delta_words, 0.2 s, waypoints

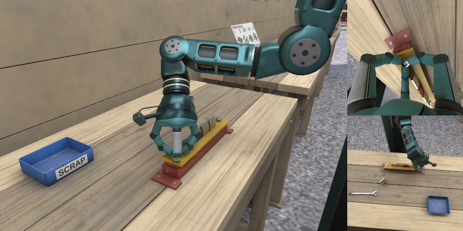R 8 339 537, 0 100 0, -3 0 100, 14, tips 0 -15 136, 13 8 136, -14 8 136. Base. Camera 389, 0 40 92, 100 -1 0

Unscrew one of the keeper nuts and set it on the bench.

R right 0 cw 15 open 2t500499500i502501500m498501500 B500500500
